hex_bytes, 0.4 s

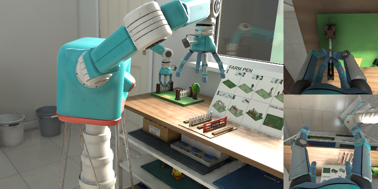R 197 187 936, 0 100 0, 4 0 100, 126, tips 0 -73 123, 72 0 123, 0 72 123, -72 0 123. L 167 460 1897, 0 100 1, 99 1 -12, 3, tips 0 8 122, 10 0 120, 0 -9 122, -9 0 120. Base. Camera 524, 1 27 96, 100 -2 0

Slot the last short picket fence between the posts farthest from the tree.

800800800800800800000800800800800800800800800800800800800800800800800800800E868008C18558DE80D8698006F988C71580D871800800800
